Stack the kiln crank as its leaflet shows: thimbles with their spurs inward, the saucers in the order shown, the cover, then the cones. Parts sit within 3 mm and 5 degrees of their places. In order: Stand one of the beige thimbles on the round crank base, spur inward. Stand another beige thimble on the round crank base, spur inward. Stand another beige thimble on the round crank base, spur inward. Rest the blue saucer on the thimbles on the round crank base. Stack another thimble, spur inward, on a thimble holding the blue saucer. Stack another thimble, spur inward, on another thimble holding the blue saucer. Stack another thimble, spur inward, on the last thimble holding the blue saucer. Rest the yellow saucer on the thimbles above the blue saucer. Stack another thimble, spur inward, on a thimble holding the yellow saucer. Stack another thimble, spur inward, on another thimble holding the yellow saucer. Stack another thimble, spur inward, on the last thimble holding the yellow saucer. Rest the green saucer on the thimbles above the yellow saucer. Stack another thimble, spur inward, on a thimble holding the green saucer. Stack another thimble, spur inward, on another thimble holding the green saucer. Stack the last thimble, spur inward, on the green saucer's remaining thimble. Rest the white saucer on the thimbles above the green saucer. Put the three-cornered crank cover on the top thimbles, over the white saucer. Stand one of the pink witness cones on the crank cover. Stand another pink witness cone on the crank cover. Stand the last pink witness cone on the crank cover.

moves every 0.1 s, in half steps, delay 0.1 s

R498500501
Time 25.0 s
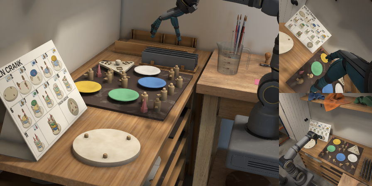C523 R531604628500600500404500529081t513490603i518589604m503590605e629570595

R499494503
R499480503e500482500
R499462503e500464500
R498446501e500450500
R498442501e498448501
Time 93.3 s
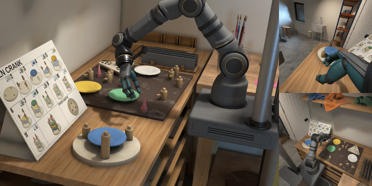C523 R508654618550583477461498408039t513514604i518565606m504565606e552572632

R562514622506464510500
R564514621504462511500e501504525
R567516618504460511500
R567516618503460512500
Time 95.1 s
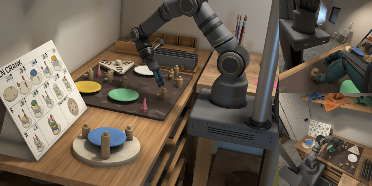C523 R534664665540591504510500400039t513514604i518565606m504565606e554575646

R523564503
R518550503
R513534502
hold
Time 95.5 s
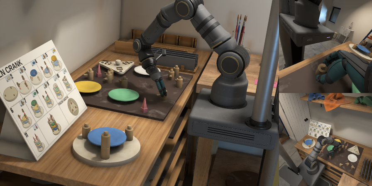C523 R537673665541591504510500400039t513514604i518565606m504565606e552578648

R503506501
hold
Rt500503500i500496499m500496499
Rt500509500i500490499m500491499
Rt500512500i500487500m500488500
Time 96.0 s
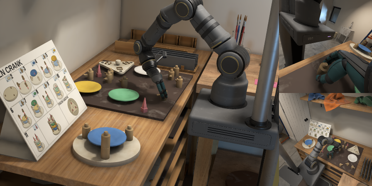C523 R537674665541591504510500400038t513514604i517565606m504565606e551579649

Rt500512500i500488500m500488500
Rt500501500i500500499m500501500
Rt501507497i500498498m500501498
Rt501514495i500495497m500499498
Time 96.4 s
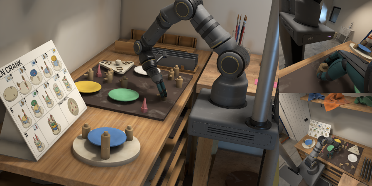C523 R537674665541591504510500400024t513520605i518556605m504557606e551579649

Rt501515495i500492497m500496498
Rt501514496i499489497m500494498
hold
hold
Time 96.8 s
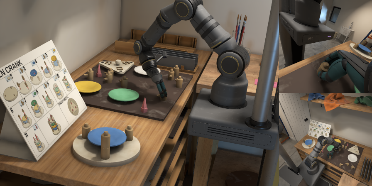C523 R537674665541591504510500400021t513523604i518556605m504558605e551579649

R498472501500498500500e506488487
R497444499
R495418491501498502500
R493410476
